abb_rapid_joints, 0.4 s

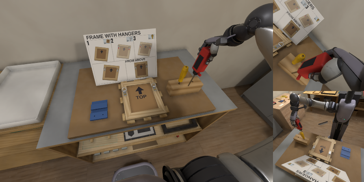R joints 152 83 57 96 -87 -83 15, 459 -386 288, -3 5 -100, 100 -4 -4, 36, tips 9 14 104, 17 61 105, 2 63 105, -11 58 103. Torso joints 762. Base. Head -12 52. Camera 124 -19 578, 60 -13 -79, -21 -98 0
MoveAbsJ [151.9,82.9,56.7,96.1,-86.7,-83.0,15.5], vmax, fine, tool0;
g_MoveTo 35.9;
Set_thumb [9.5,13.9,104.3];
Set_index [16.7,61.5,105.2];
Set_middle [2.5,63.3,104.9];
Set_ring [-11.1,57.9,102.7];
Set_torso [761.7];
Set_base [0.0,0.0,0.0];
Set_head [-11.9,51.9];

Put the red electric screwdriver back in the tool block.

MoveAbsJ [146.9,76.5,54.4,79.7,-82.2,-77.0,4.4], vmax, fine, tool0;
g_MoveTo 20.4;
Set_thumb [13.3,51.9,90.3];
Set_index [16.2,40.3,98.4];
Set_middle [3.0,47.7,99.0];
Set_ring [-8.2,50.9,100.7];
Set_base [-0.1,0.2,0.0];
